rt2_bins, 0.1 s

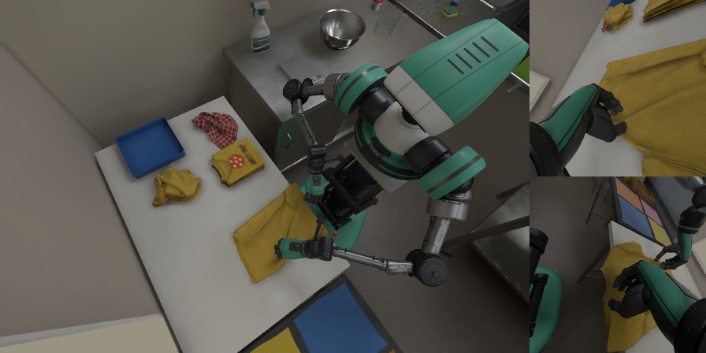R 288 -38 869, 0 0 -100, 47 88 0, 23, tips 15 28 124, 21 66 125, 4 66 125, -12 66 121, -27 68 109. L 521 85 867, -1 0 -100, -71 70 1, 21, tips 15 -29 124, 21 -65 125, 4 -65 125, -12 -64 122, -27 -67 109. Base. Camera 743 164 1916, -28 -34 -90, -83 55 5

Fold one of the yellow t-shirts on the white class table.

0 132 126 136 128 128 123 194 128 128 128 128 128 128 128 128 128 128 128 128 128 128 128 130 130 135 128 128 131 196 128 128 128 128 128 128 128 128 128 128 128 128 128 128 128 128 128 128
